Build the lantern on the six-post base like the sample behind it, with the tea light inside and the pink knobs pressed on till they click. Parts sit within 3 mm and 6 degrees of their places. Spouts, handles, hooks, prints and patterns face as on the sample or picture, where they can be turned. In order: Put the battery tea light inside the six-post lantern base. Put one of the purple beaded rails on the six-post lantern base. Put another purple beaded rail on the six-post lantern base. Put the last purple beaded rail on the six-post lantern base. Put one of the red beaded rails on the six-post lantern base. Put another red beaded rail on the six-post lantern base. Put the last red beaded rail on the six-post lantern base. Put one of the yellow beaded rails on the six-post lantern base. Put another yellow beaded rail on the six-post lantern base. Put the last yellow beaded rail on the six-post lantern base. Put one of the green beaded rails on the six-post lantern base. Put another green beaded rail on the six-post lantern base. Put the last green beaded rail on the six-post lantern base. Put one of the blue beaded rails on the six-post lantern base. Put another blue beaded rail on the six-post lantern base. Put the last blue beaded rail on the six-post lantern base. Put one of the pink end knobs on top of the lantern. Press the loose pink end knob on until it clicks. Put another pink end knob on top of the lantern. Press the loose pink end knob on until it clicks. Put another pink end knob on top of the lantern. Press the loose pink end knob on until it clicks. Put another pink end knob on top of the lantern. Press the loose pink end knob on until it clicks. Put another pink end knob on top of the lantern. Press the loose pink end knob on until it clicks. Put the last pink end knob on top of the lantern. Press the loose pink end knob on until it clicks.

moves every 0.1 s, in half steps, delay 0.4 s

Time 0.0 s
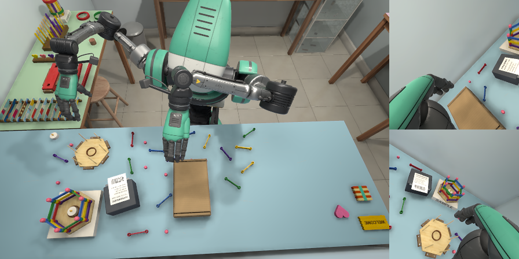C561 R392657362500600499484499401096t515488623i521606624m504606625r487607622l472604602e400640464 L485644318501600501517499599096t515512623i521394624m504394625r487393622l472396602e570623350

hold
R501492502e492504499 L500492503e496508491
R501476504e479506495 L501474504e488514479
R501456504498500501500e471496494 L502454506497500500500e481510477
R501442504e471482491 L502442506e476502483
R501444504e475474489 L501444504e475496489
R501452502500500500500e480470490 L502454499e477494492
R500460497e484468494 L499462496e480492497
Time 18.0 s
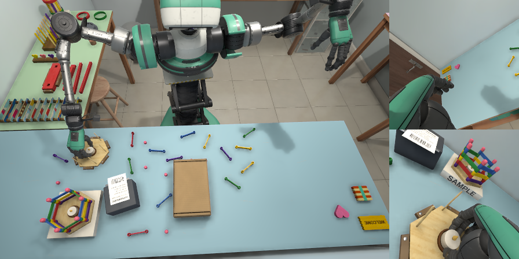C561 R377717339502600500494500400029t515524624i521568625m504567625r488562622l473563609e372623434 L623626401500600500479500598096t515512623i521394624m504394625r487393622l472396602e620643477

R500410500t500494500i500507500m500508500r500511500l500513500
R496406498m500507500r500511500l500512500
R487414495502502499500r500508500
R459438488500506500500t501500500
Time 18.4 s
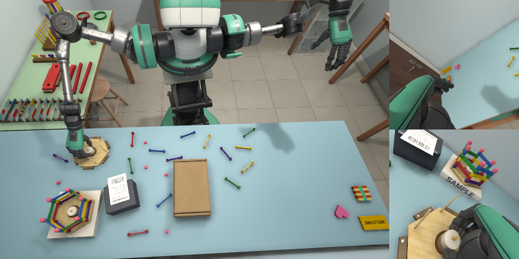C561 R376714339502600501494501400033t514522625i521571625m504569625r488564622l473566609e373622435 L623626401500600500479500598096t515512623i521394624m504394625r487393622l472396602e620643477

R429462480500512500500
R409492472501516502500
R400514471500516503500
R401538472500516503500
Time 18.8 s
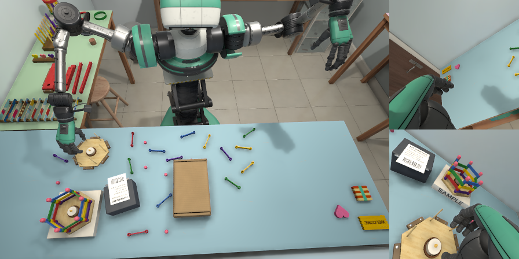C561 R375697338502600501494501400046t514516625i522577626m504577625r488576622l473579609e374618441 L623626401500600500479500598096t515512623i521394624m504394625r487393622l472396602e620643477

R407552473500516503500
R419566477500514503500
R433574482500510503500
R455574488500508503500
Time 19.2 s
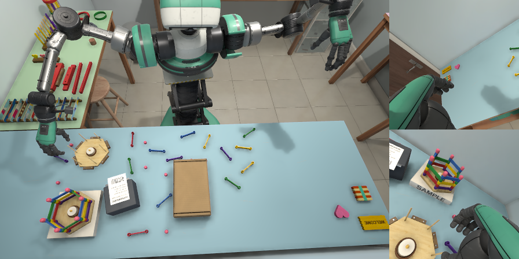C561 R359693334501600501485501401046t515516625i522577626m504577625r488578622l473580609e372623438 L623626401500600500479500598096t515512623i521394624m504394625r487393622l472396602e620643477

R471566494
R486548498
R496530501
R500514500
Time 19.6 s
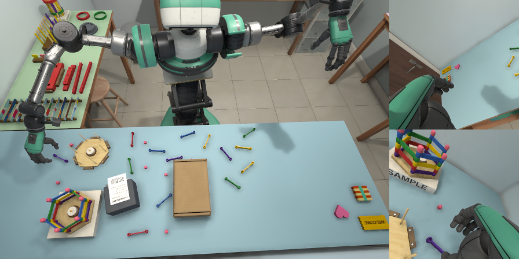C561 R343705329501600501476501403046t515516625i522578626m504577625r488578622l473580609e370632430 L623626401500600500479500598096t515512623i521394624m504394625r487393622l472396602e620643477

hold
R500500500
hold
hold
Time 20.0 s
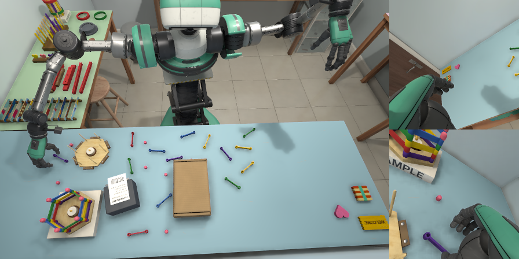C561 R339715328500600501474501404046t515516625i522578626m504577625r488578622l473580609e369637426 L623626401500600500479500598096t515512623i521394624m504394625r487393622l472396602e620643477

R505498504t500507500i499494500m500495500r500494500l500495500
R509500506t500512500i499488500m500489500r500488500l500489500
R513502508t500513500i500488500m500488500r500487500l500488500
R513504508t500501500i500498500m500499500r500494500l500494500
R510508507t500507498i500496499m500498499r500496500l500495500
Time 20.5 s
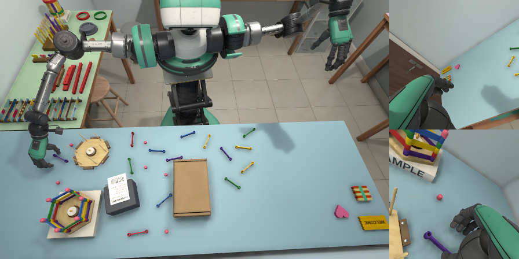C561 R339716328500600500474500404046t515517625i521577626m504577625r488578622l473579609e369637426 L623626401500600500479500598096t515512623i521394624m504394625r487393622l472396602e620643477

R506516505t500502500i500497500m500498500l500498500
R505522504t500504499i500497499m500498500l500498500
R503524500t501510497i500494498m500497499
R500518500t500501500i500499500m500498500
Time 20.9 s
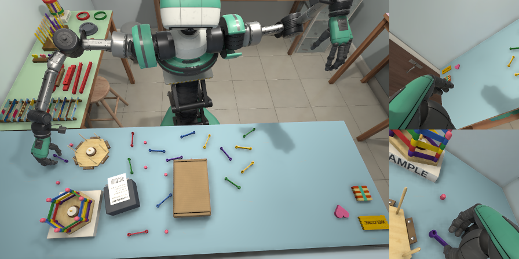C561 R341717329500600500474500404026t515527625i521567626m504568625r488565622l473568609e370635427 L623626401500600500479500598096t515512623i521394624m504394625r487393622l472396602e620643477

R500512500t500501500m500499500
Rt500506499i500497500m500498500
Rt502517494i500492498m500495499
R500504500500500500500
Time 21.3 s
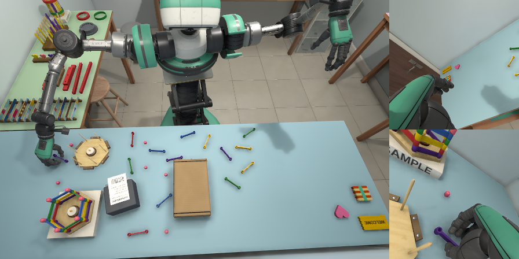C561 R342721330500600501474500404014t516535623i521562624m504565624r487563622l472566609e369636426 L623626401500600500479500598096t515512623i521394624m504394625r487393622l472396602e620643477

Rt499490503i500504501m500500501
Rt498484505i500506502
Rt498483504i500507502m500503501
Rt501507500i500494499m500495500r499495500
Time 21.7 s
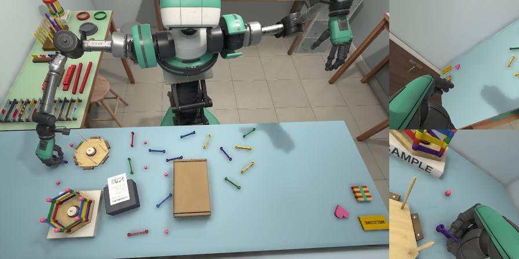C561 R342722330500600500474500404001t516543621i521558624m504561624r487563622l472566609e369637426 L623626401500600500479500598096t515512623i521394624m504394625r487393622l472396602e620643477

Rt502512498i500490496m500493498r500494499
Rt501512498r500493499
Ri500496498m500493497r501493498
Ri500497499m501493498
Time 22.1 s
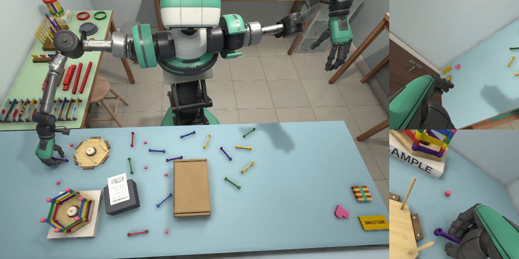C561 R342721330500600500474500404015t515531624i521561625m504563625r487563622l472566609e369637426 L623626402500600500479500598096t515512623i521394624m504394625r487393622l472396602e620643477

Rt500505499
Rm501494499
Rm500493498
Rm500492496
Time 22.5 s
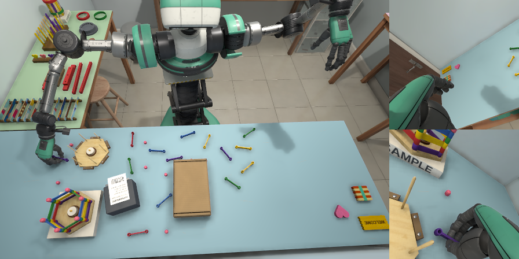C561 R342721330500600500474500404001t516538624i521554622m504554623r488555621l472566609e369637426 L623626402500600500479500598096t515512623i521394624m504394625r487393622l472396602e620643477

Rm500492495
hold
Rm500495496
hold
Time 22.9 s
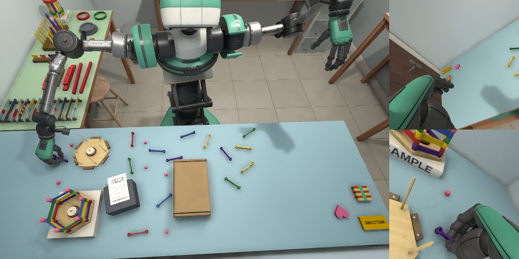C561 R342721330500600500474500404000t516538624i521554623m504551624r488553620l472566609e369637426 L623626402500600500479500598096t515512623i521394624m504394625r487393622l472396602e620643477

Rm501496497
R503494500
R504474499500502500500i500498499m501497497
R512444499502510499500
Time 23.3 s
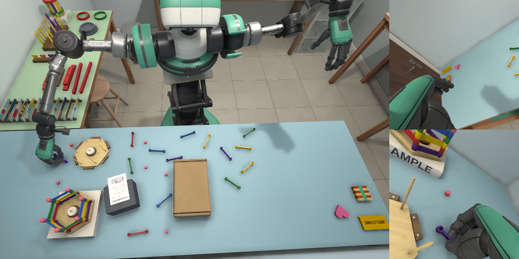C561 R342721330500600500474500404000t516538624i521554623m504550622r488553620l472566609e369637426 L623626401500600500479500598096t515512623i521394624m504394625r487393622l472396602e620643477

R526416499503520498500m499501501
R540406498506528495500e514442512
R549412497508534494500m499499501
R552430497508536494500m500498501
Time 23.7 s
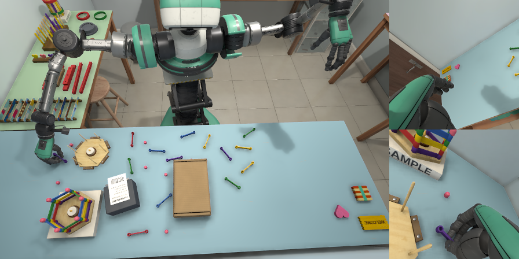C561 R342718330500600500473500404000t516537625i521554622m505550621r488553620l472566609e370636427 L623626401500600500479500598096t515512623i521394624m504394625r487393622l472396602e620644477

R552442497508538494500m500496499
R553458499508538494500m501495498
R553474499507536493500
R542494500505528494500
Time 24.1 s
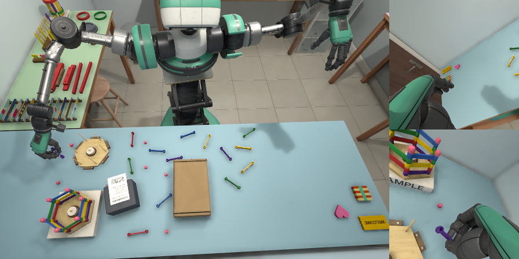C561 R351701330503600504454505411000t516538624i522554622m504552623r488553620l472566609e372625429 L623626401500600500479500598096t515512623i521394624m504394625r487393622l472396602e620643477

R526512499504518495500
R512518499502510496500
hold
R500502500500500500500
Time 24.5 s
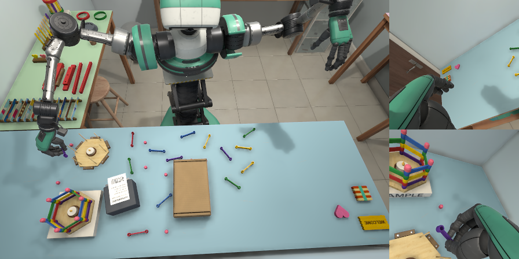C561 R362693330509599507434512426000t517537625i522554622m504550623r488553620l472566609e374620427 L623626401500600500479500598096t515512623i521394624m504394625r487393622l472396602e620643477

hold
hold
hold
hold
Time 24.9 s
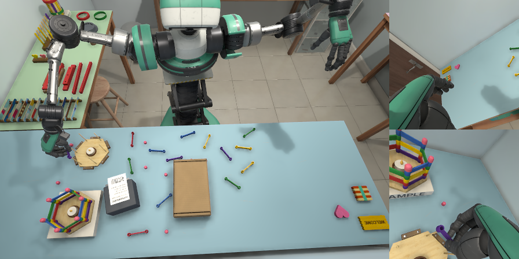C561 R364696329512599508429514431000t517537625i522554622m504550623r488553620l472566609e374621425 L623626401500600500479500598096t515512623i521394624m504394625r487393622l472396602e620644477

R500502503505498504500
R501504502507494507500
R501504502507494507500
R500504500505496506500
R500506500
R500508500
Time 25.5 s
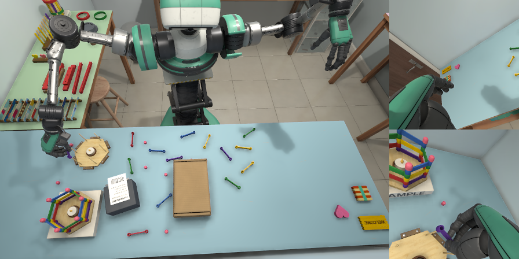C561 R364696330510599510430514430000t517537625i522554622m504550623r488553620l472566609e374622425 L623626401500600500479500598096t515512623i521394624m504394625r487393622l472396602e620644477

R500510500
R500516500
R501534502
R501552502
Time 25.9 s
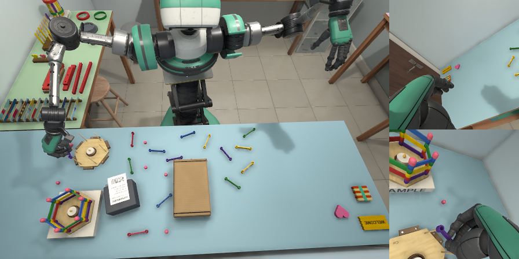C561 R364697330506599513431514429000t517537625i522554622m504550623r488553620l472566609e374622424 L623626401500600500479500598096t515512623i521394624m504394625r487393622l472396602e620644477

R500562500
R500562500
R500562500
R501560502
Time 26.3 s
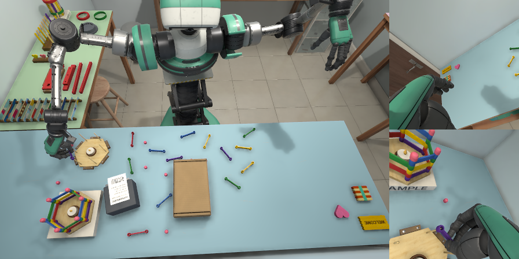C561 R364702330506599513431514429000t517537625i522554622m504550623r488553620l472566609e373624423 L623626401500600500479500598096t515512623i521394624m504394625r487393622l472396602e620643477

R500540500
R500520500
hold
hold
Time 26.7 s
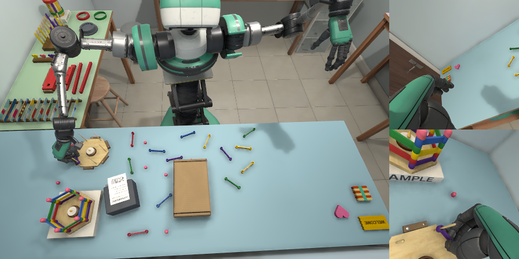C561 R364715330506599513431514429000t517537625i522554623m504550623r488553620l472566609e372629420 L623626401500600500479500598096t515512623i521394624m504394625r487393622l472396602e620644477

hold
hold
hold
hold
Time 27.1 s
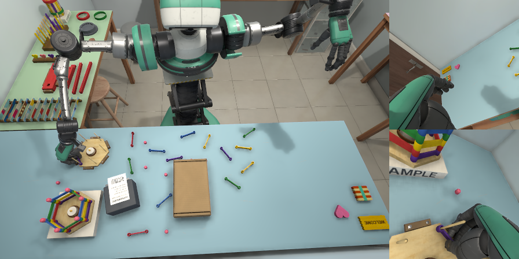C561 R364719330506599513431514429000t517537625i522554622m504550623r488553620l472566609e372632419 L623626401500600500479500598096t515512623i521394624m504394625r487393622l472396602e620644477

hold
Rt500503499i500499499m500500499
Rt499500500i500499500m500499500
Rt500499500i500501500m500501500r500501500l500501500
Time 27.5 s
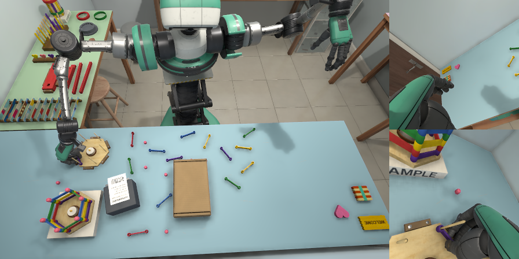C561 R364719330506599513431514429000t517537625i522554622m504550623r488553620l472566609e372632419 L623626401500600500479500598096t515512623i521394624m504394625r487393622l472396602e620644477

Rt500498500i500502500m500501500r500502500l500502500
Rt500498500i500503500m500503500r500503500l500503500
Rt500497500i500503500m500503500r500504500l500504500
Rt499495500i500506502m500509501r500507501
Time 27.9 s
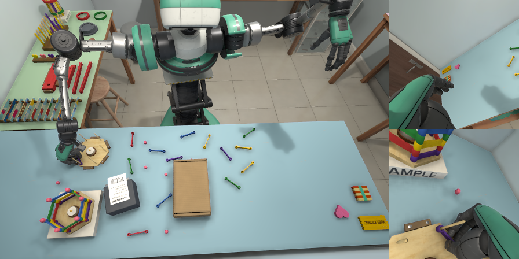C561 R364719330506599513431514429001t517536625i522554623m504551623r488553620l472566609e372632419 L623626401500600500479500598096t515512623i521394624m504394625r487393622l472396602e620644477

Ri500506502m500509502r500507501l500501500
Rl500498500
Ri499505502m500504501l500496500
Rt499500500i499505502r500501501l500496500e493522507
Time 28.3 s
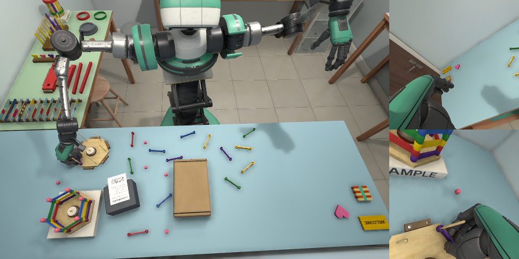C561 R364719330506599513431514429007t517534625i522557623m504553623r488557620l472569609e372632419 L623626401500600500479500598096t515512623i521394624m504394625r487393622l472396602e620644477

Ri499505502e491530511
Ri500505502e491534511
Re493532507
Ri500506501
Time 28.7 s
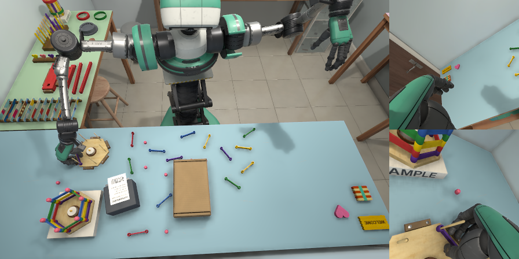C561 R364719330506599513431513429016t516530625i521561624m504562625r488563621l472567609e372632419 L623626401500600500479500598096t515512623i521394624m504394625r487393622l472396602e620644477

Ri500506501e496522508
Ri501507501e496522508
Re496524505
Ri501507502e497522502
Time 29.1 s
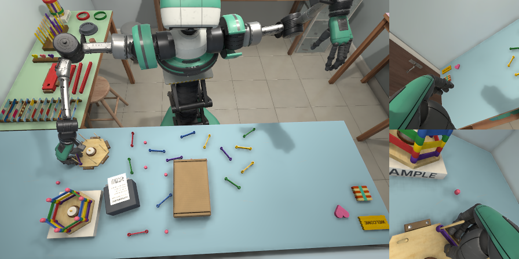C561 R364718330506599513431513429017t515530625i521562625m504563625r488563622l472566609e370638422 L623626401500600500479500598096t515512623i521394624m504394625r487393622l472396602e620644477

Ri500506502
Re497520502
hold
R500506500e497520502
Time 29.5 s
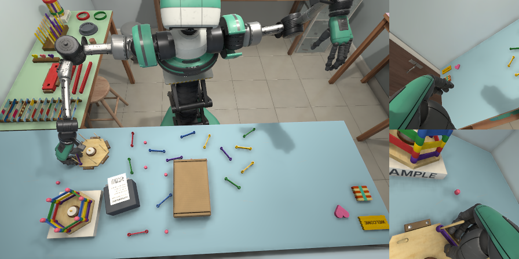C561 R364718330506599513431513429018t515530625i521563625m504563625r488563622l472566609e369642423 L623626401500600500479500598096t515512623i521394624m504394625r487393622l472396602e620643477

Re498516504
hold
Ri501505500e498516501 Le500498500
hold
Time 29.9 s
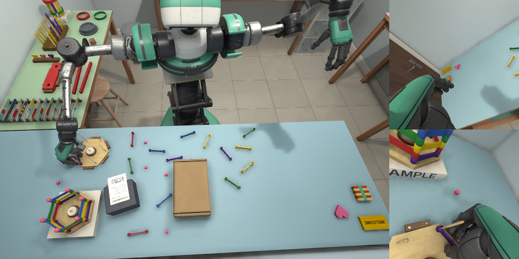C561 R364718330506599513431513429018t515530625i521564626m504563625r488563622l472566609e369645424 L623626402500600500479500598096t515512623i521394624m504394625r487393622l472396602e620643477

Re501520502 Le501500502
Ri500504501
hold
hold
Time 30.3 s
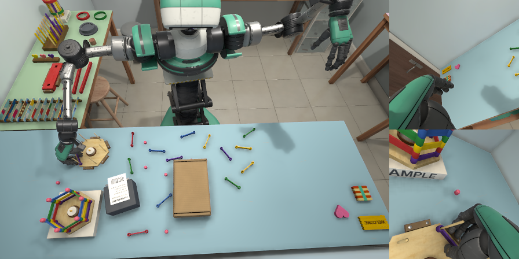C561 R364718330506599513431513429018t515530625i521565625m504563625r488563622l472566609e369648425 L623626401500600500479500598096t515512623i521394624m504394625r487393622l472396602e620643477

R500486500i500503501
R500464500
R499430498i500499500
R500410500i500495499
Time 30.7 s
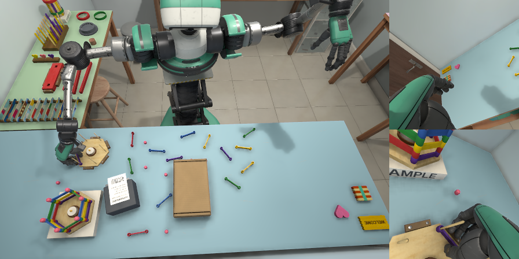C561 R364718330506599513431513429019t515530625i521565625m504563625r488563622l472566609e369650425 L623626402500600500479500598096t515512623i521394624m504394625r487393622l472396602e620643477

R503410500
R511426502
R538448502
R570462501500500500500e500502490
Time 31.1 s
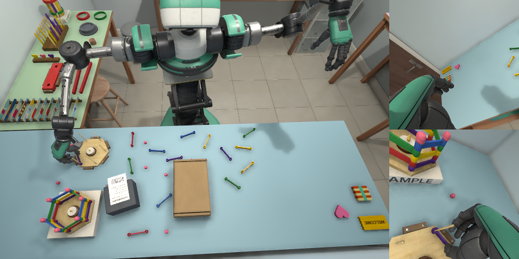C561 R364709329506599513431513429020t515530625i521567626m504563625r488563622l472566609e368650426 L623626401500600500479500598096t515512623i521394624m504394625r487393622l472396602e620643477

R598476503498502501500e501502484
R612482506e505500477
R618488506498500501500
R618492506498500501500
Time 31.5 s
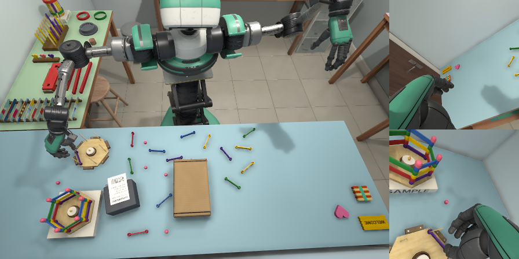C561 R369696330506599513431513429018t515530625i521563625m504563625r488563622l472566609e368649426 L623626401500600500479500598096t515512623i521394624m504394625r487393622l472396602e620643477

R618496506497502500500
R618500506
R618500506498500501500
R618500506498500501500e526486427
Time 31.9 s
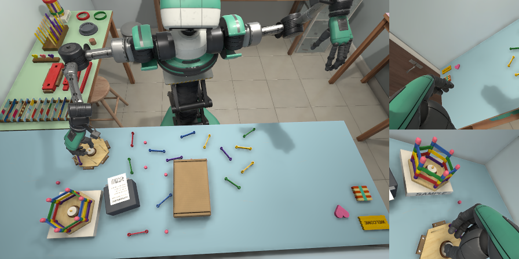C561 R391692331505599511431511429018t515530625i521563625m504563625r488563622l472566609e369649422 L623626401500600500479500598096t515512623i521394624m504394625r487393622l472396602e620644477

R618502506e534484427
R617502505497502500500e545482419
R618506506
R617506505498500501500
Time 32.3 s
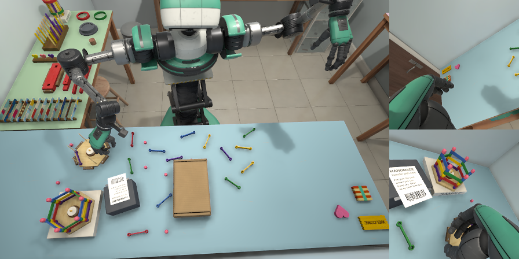C561 R415692332504600509430509429018t515530625i521563625m504563625r488563622l472566609e372648411 L623626401500600500479500598096t515512623i521394624m504394625r487393622l472396602e620644477

R617504505498500501500
R618508506
R618508506497502500500
R618510506e593482434
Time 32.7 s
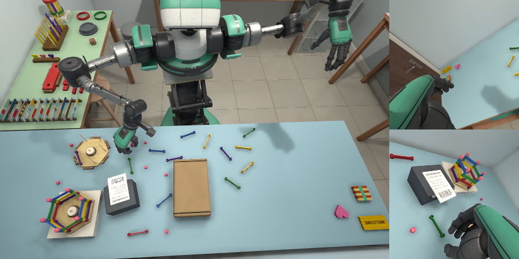C561 R439693333504600508429508430018t515530625i521563625m504563625r488563622l472566609e381645395 L623626401500600500479500598096t515512623i521394624m504394625r487393622l472396602e620644477

R618512506496500501500e601460442
R618510506e608446452
R615512506498500501500e614454460
R615512506498502501500e619456471
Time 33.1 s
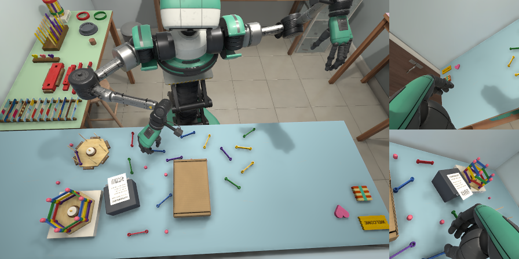C561 R462694334503600506428506430018t515530625i521563625m504563625r488563622l472566609e396644379 L623626401500600500479500598096t515512623i521394624m504394625r487393622l472396602e620644476

R615516506e620476478
R615516506496502501500e617498485
R615520506e619516491
R616522508497500500500
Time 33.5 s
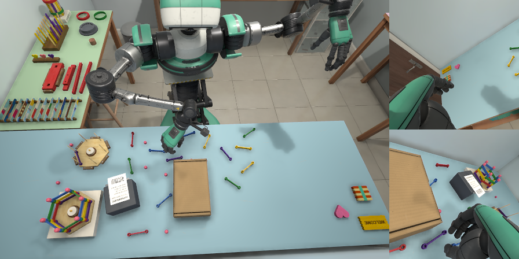C561 R486697335502600505428505430018t515530625i521563625m504563625r488563622l472566609e418635368 L623626401500600500479500598096t515512623i521394624m504394625r487393622l472396602e620643477

R615524506497500500500
R613528507496500501500
R612532506e612552526
R608538506497500500500e601570534
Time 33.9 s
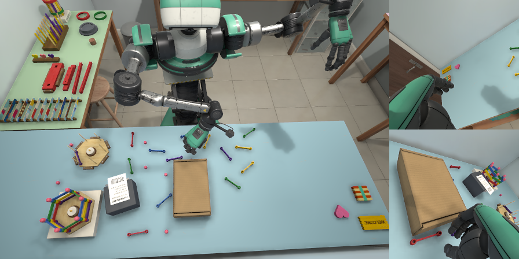C561 R509701336501600503427503431018t515530625i521563625m504563625r488563622l472566609e442634365 L623626401500600500479500598096t515512623i521394624m504394625r487393622l472396602e620643477

R587544504497500500500e584578535
R564544503e564568535
R536538502e537546525
R514528499
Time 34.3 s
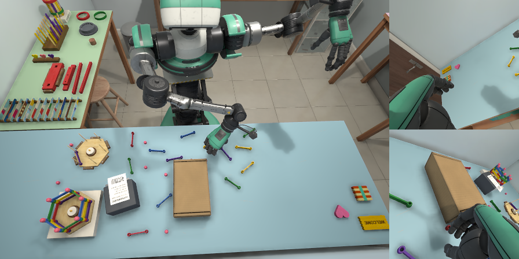C561 R532707338500600501427501432018t515530625i521563625m504563625r488563622l472566609e466641368 L623626401500600500479500598096t515512623i521394624m504394625r487393622l472396602e620643477

R503514498
hold
hold
hold
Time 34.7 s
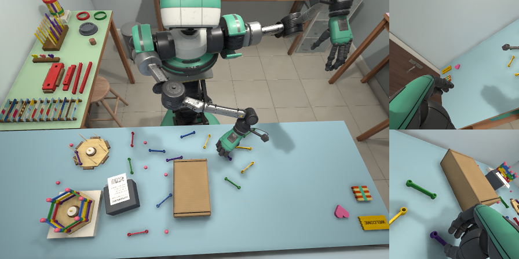C561 R544715338500600501427500432018t515530625i521563625m504563625r488563622l472566609e480654375 L623626401500600500479500598096t515512623i521394624m504394625r487393622l472396602e620643477

R494510502500498500500
R491518504e488518494
R492526503500496500500e489524495
R497524502e494524499
R498518501
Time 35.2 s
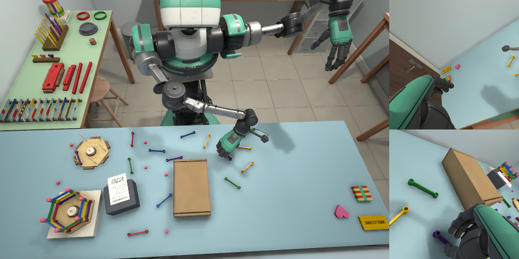C561 R544716338500600500427500432018t515530625i521563625m504563625r488563622l472566609e481655376 L623626401500600500479500598096t515512623i521394624m504394625r487393622l472396602e620643477

R498512501
hold
hold
hold
